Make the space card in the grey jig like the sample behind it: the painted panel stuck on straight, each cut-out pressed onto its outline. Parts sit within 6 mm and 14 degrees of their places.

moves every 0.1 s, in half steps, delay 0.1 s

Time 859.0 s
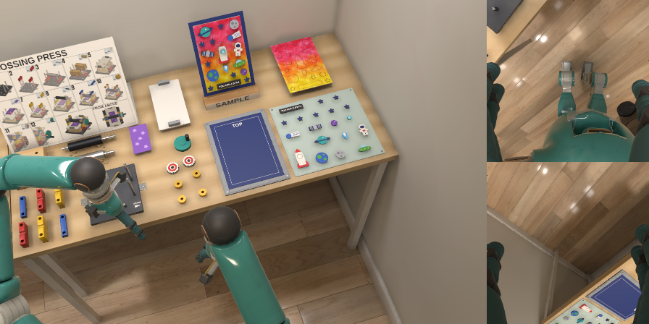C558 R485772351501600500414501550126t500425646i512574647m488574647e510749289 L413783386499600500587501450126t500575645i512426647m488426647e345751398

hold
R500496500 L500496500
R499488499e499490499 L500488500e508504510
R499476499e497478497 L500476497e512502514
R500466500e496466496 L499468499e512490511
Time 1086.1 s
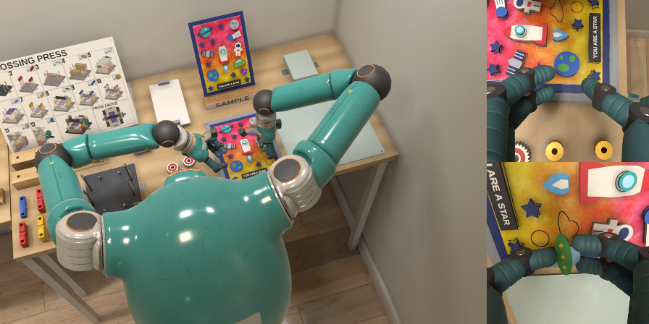C558 R508835471500600500473500596014t500482629i512512631m488514631e572741455 L474824457555582516528500404026t500522645i512479646m488479647e370775427

R493514499510490504500
R491516498513488504500
R490514496514488505500
R490516496514490505500
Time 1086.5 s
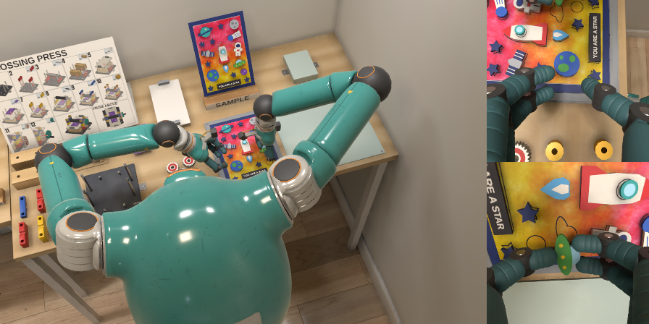C558 R507837471498600507467493594014t500482629i512512631m488514631e573742455 L474824457555582516528500404026t500522645i512479646m488479647e370775427

R490514499512490505500
R494512500
R499508499
hold
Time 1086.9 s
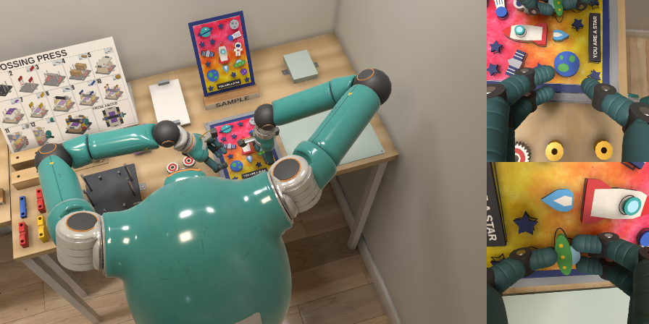C558 R505840470494599514461485591014t500482629i512512631m488514631e573745455 L474824457555582516528500404026t500522645i512479646m488479647e370775427

hold
hold
Rt500501499i500499499m500498499
Rt500501500i500499500m500499500
Rt500498500i500502500m500502500
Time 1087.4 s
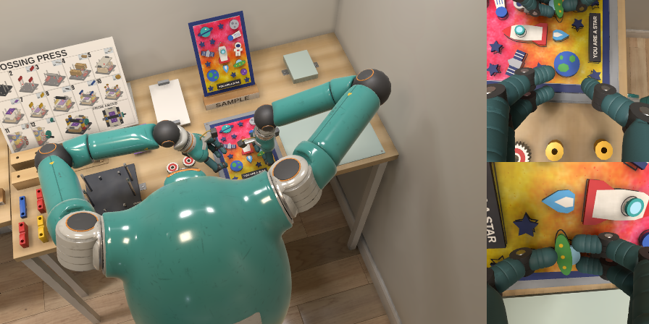C558 R505841470494599514461485591015t500482629i512512631m488514631e573745455 L474824457555582516528500404026t500522645i512479646m488479647e370775427

Rt500497500i500503500m500503500
Rt500496500i500505500m500504500
Rt500495500i500509500m500506500
Rt500498500i500507500
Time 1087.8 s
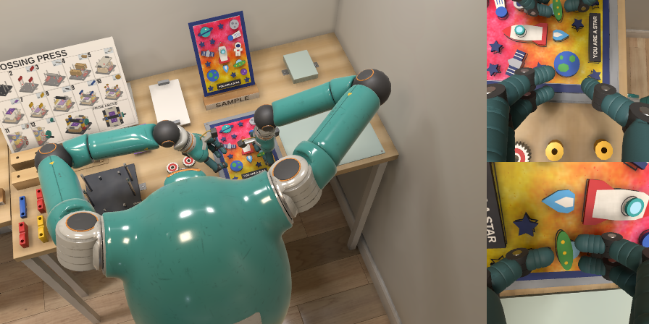C558 R505841470494599514461485591021t500478629i512515631m488518631e573745455 L474824457555582516528500404026t500522645i512479646m488479647e370775427

Rm500503500
Rt500501500
hold
R500494500
R500484500
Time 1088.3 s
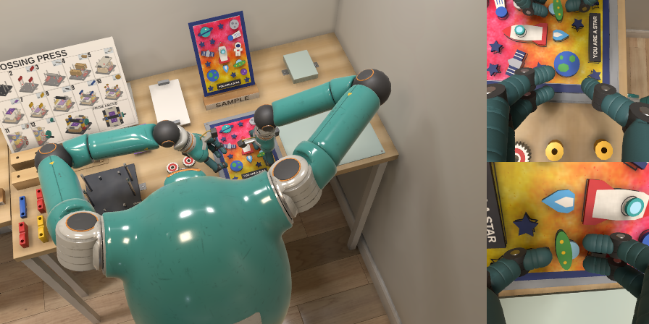C558 R505841470494599514461485591027t500477629i512521631m488521631e573745455 L474824457555582516528500404026t500522645i512479646m488479647e370775427

R503474503500494500500
R509470505500486500500
R523472513499478499500
R539474522497468497500
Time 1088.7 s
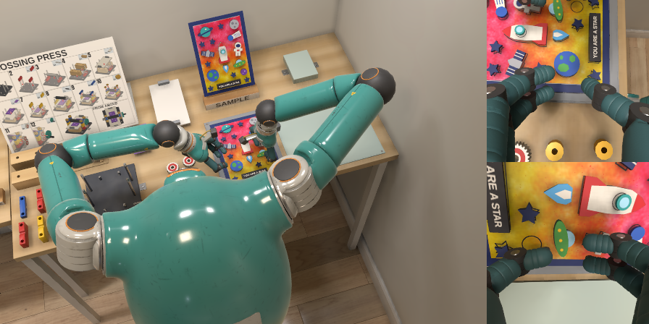C558 R506835471493599513455485588027t500477629i512521631m488521631e575742453 L474824457555582516528500404026t500522645i512479646m488479647e370775427

R551482527497462497500
R557492530497460497500
R558498531497462497500
R560500533497462497500e515484478
